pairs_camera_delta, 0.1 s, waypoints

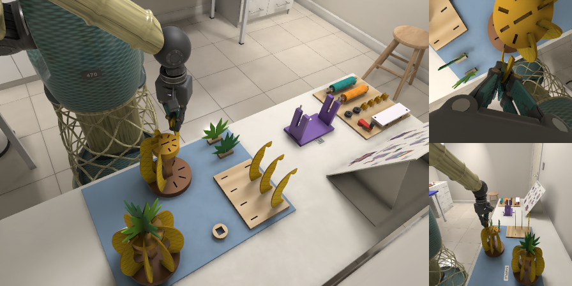R -105 -62 830, -5 64 76, -97 -21 11, 2. Camera 760, 5 -64 -76

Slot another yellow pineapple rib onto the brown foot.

position x=-7 y=+22 z=-11 grip=-2
